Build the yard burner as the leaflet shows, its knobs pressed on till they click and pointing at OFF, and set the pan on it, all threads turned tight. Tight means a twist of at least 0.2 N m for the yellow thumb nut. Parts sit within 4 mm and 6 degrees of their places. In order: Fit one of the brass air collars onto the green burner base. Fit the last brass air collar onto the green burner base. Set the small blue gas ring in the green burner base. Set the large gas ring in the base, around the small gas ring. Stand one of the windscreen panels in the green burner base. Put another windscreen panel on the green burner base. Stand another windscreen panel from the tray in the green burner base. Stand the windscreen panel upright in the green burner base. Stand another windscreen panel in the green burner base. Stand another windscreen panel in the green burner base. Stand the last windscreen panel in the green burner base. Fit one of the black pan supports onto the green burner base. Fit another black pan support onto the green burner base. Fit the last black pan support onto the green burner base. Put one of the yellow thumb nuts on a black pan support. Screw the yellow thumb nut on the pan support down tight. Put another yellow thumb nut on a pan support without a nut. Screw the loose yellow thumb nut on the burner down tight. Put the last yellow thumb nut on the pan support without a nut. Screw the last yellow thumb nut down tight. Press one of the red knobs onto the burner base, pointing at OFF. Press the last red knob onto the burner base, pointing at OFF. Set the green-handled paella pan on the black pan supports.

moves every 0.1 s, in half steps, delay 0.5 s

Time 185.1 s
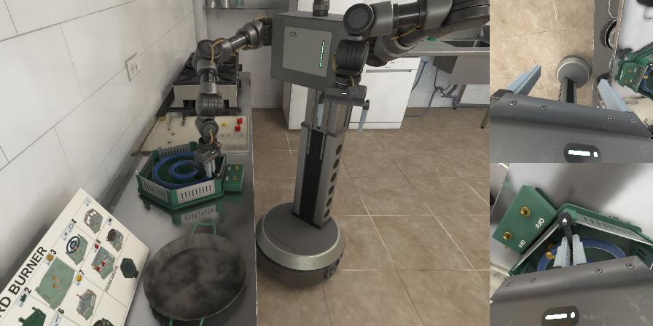C532 R464672499499600500444500417008e463570551 L571602462500600500406500535110e630518453

R500486500
R500464500
R492444517500502500500
R480440545500504500500
R466454583500514500500
R452474612500526500500
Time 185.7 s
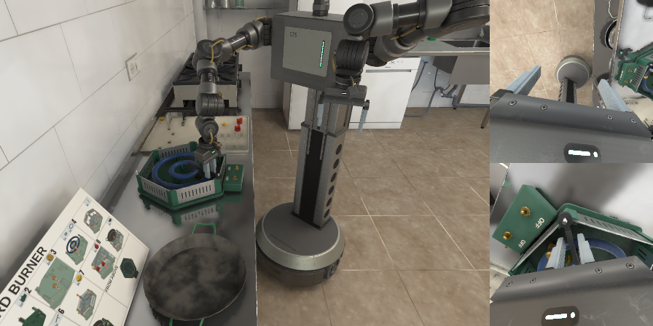C532 R464672499499600500444500417025e463570552 L571602462500600500406500535110e630518453

R444492631501538498500
R443500636501546498500
R443502636501554498500
R445504634500556500500
R445504634500558500500
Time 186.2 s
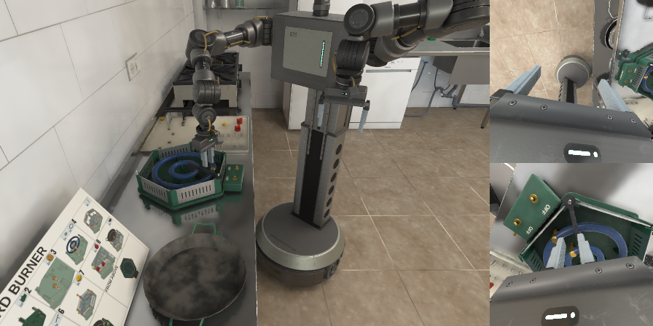C532 R461662507499600500441500420025e453561559 L572602462500600500406500535110e630518453

R446504635500556500500
R445504637501558498500
R442504637500560500500
R443504636500560500500
R445504634502560501500
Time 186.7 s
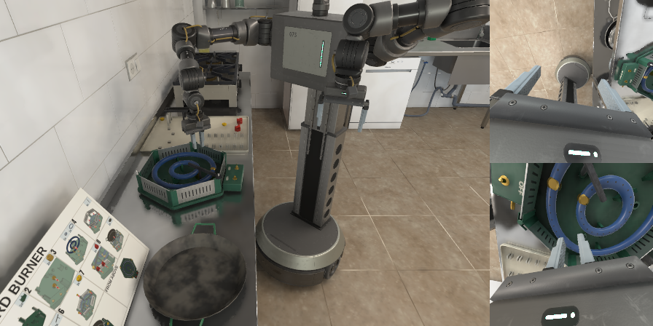C532 R447661539500600500414500449025e434560589 L571602462500600500406500535110e630518453

R446504635503562500500
R445502634500564500500
R443502633500568500500e527498622
R443502633500570500500e533498611
R446504632500572500500e536500601
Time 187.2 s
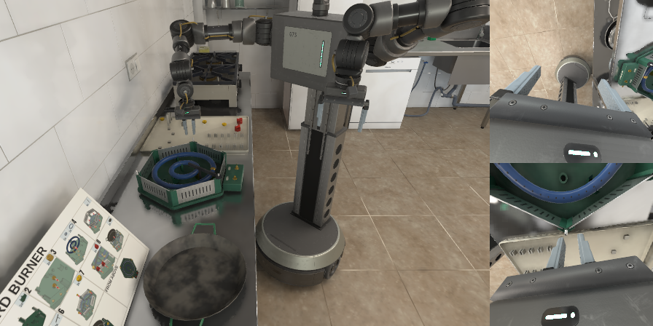C532 R433662572500600500400500496025e427562624 L571602462500600500406500535110e630518453

R443504636502576501500
R445504634502580501500
R444502631502582501500
R447502628500582500500
R447504628500578500500
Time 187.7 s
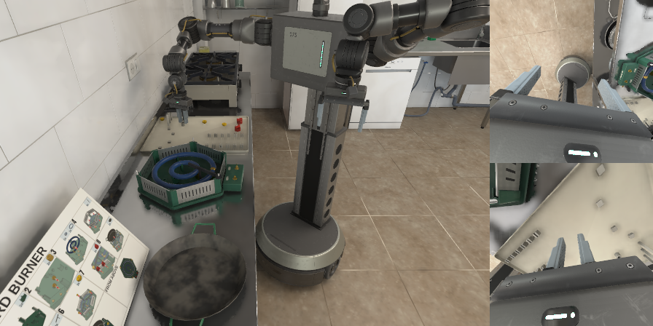C532 R419663604501600500413500549025e432562654 L571602462500600500406500535110e630518453

R450504621500568503500
R457502605500548503500
R462500585502530501500
R472500562
R480500543500504500500
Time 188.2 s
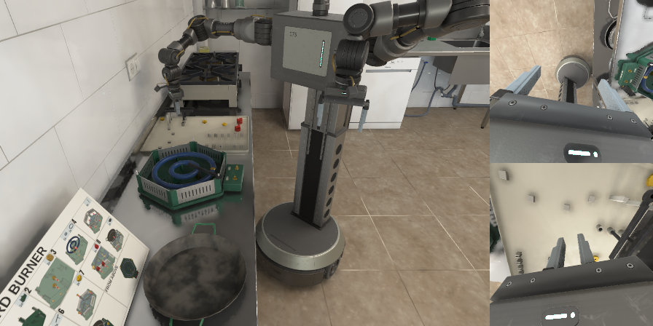C532 R405663636501600500462500593025e441563674 L571602462500600500406500535110e630518453

R488502529
R493502522
R496500515502500501500
R495498509
R496498505
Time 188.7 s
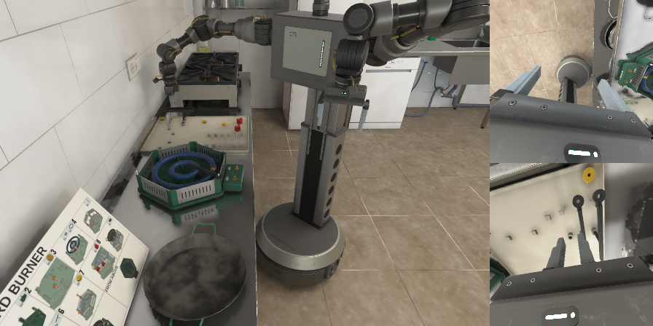C532 R394664660500600500500500600025e444564679 L571602462500600500406500535110e630517453

hold
R500500500
hold
hold
hold
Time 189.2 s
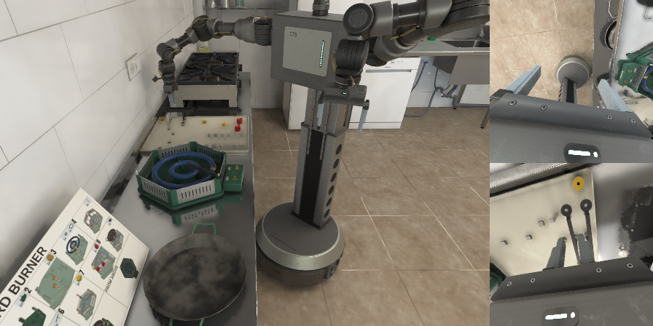C532 R392664666500600500500500600025e444565679 L571602462500600500406500535110e630517453

R498518499
R496538499
R497552500
R499554502
R500546500
R500532500
R502516501
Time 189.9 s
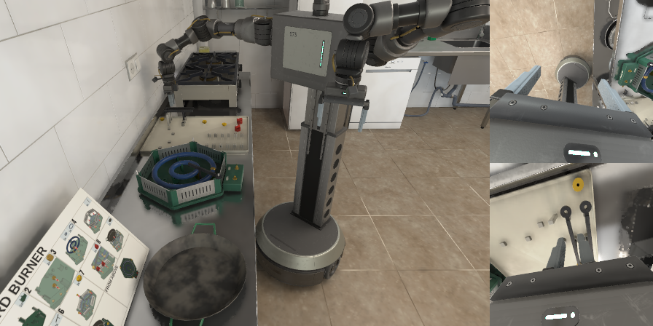C532 R392666666500600500500500600025e444565678 L571602462500600500406500535110e630517453

hold
hold
R501500498500500500476
hold
hold
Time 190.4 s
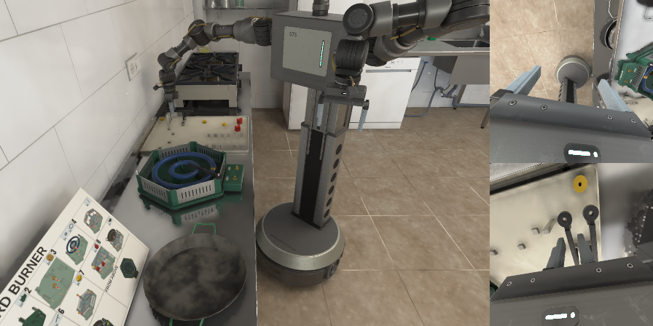C532 R391677666500600500500500600025e441569673 L571602462500600500406500535110e630517453

hold
R500498500
hold
hold
hold
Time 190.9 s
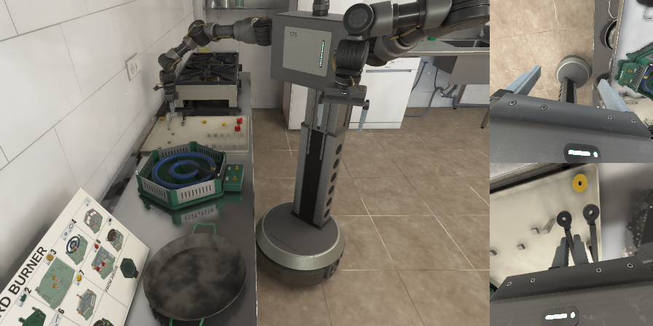C532 R392677666500600500500500600008e441569672 L571602462500600500406500535110e630517453

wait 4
R501474498
R501448498
R505418491500502500500
R510402477498508499500
R522400446498520499500
R534412413501532498500
R544436385501540498500
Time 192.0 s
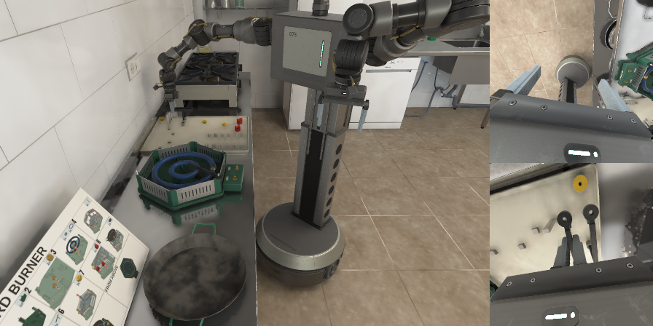C532 R392675665500600500500500600008e441569673 L571602462500600500406500535110e630517453

R547458370501546498500
R551478362498550499500
R552490364498552499500
R555498363498554499500e460492434 Le500502500
R555500363500556497500
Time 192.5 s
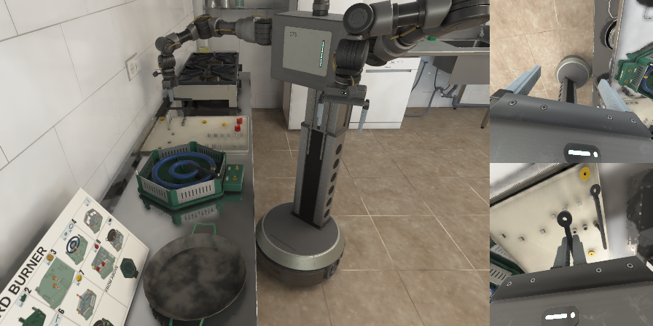C532 R396654654500600500515500599008e446563681 L571602462500600500406500535110e630517453

R552498361500556500500
R553498362500556497500
R555500360498560499500e460496391 Le500500500
R554500365498564499500e464488383 Le500500500
R554498365500568500500e469478373 Le500500500
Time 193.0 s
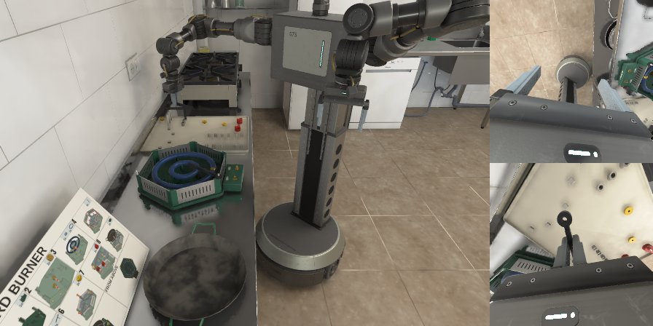C532 R409650622499600500555500584008e440562672 L571602462500600500406500535110e630518453

R553498366498572499500e480478369
R550502369498572499500
R548508378498566499500
R539516397500548500500
R530524422500530500500
